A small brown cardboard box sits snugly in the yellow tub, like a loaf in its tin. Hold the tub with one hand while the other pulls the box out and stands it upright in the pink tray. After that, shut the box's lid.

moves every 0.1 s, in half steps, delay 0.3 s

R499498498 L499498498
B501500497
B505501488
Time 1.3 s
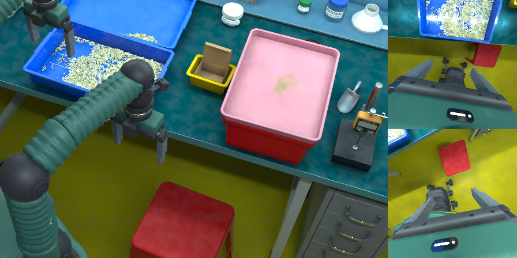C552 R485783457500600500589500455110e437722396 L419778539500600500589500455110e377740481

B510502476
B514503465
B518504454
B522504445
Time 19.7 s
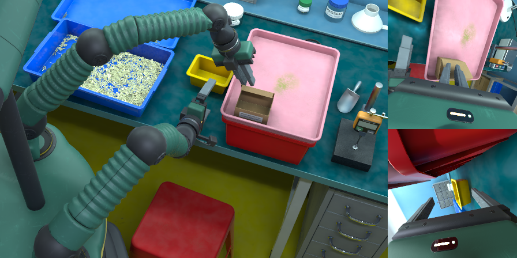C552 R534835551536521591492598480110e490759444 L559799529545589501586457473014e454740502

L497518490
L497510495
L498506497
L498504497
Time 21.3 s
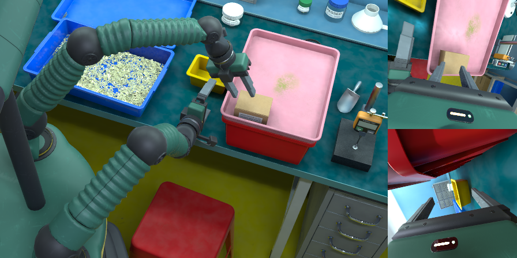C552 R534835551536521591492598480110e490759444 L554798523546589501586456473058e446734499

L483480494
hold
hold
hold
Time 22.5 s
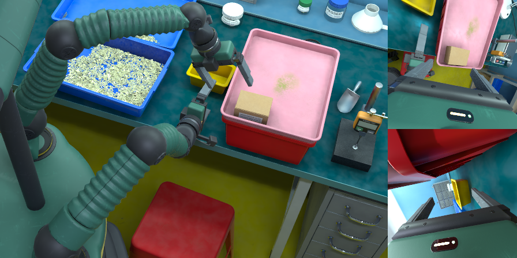C552 R534835551536521591492598480110e490759444 L545788521545589501586456473110e439730497

done
